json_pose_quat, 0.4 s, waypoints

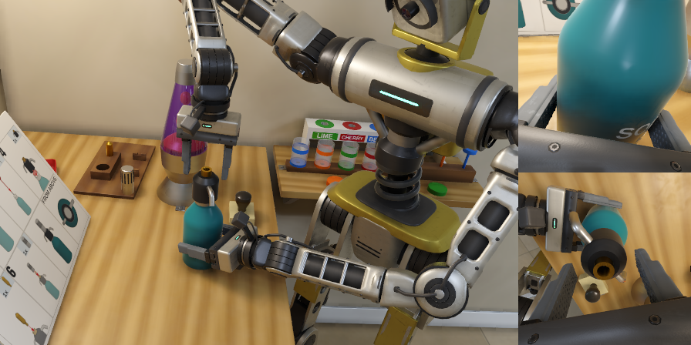R 313 -260 227, 0 0 -100, 58 -82 0, 64. L 315 -272 52, 18 -96 -23, -98 -18 0, 82. Base. Camera 901 313 728, -68 -52 -52, -65 75 11
{"right": {"position": [0.313, -0.260, 0.227], "rotation": [0.002, 0.953, 0.304, 0.001], "gripper": 0.064}, "left": {"position": [0.315, -0.272, 0.052], "rotation": [0.395, 0.602, -0.504, 0.477], "gripper": 0.082}, "base": [0.000, 0.000, 0.000]}

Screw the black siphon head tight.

{"right": {"position": [0.313, -0.260, 0.194], "rotation": [0.002, 0.882, 0.472, 0.001]}, "left": {"rotation": [0.396, 0.603, -0.503, 0.476], "gripper": 0.070}}
